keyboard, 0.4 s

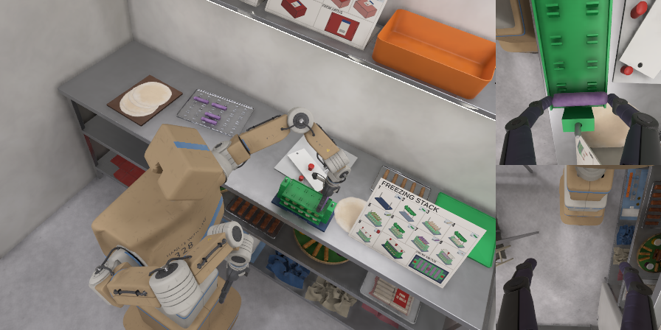R 64 1172 454, 0 100 0, 53 0 85, 126, tips 0 -74 146, 0 74 147. L 444 1301 863, 0 100 0, 53 0 85, 83, tips 0 53 146, 0 -47 147. Base. Camera 1414, 7 78 62, 100 -9 0

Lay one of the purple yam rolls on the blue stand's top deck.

L> a2 r22 s2 x18 thumb 0 -1 0
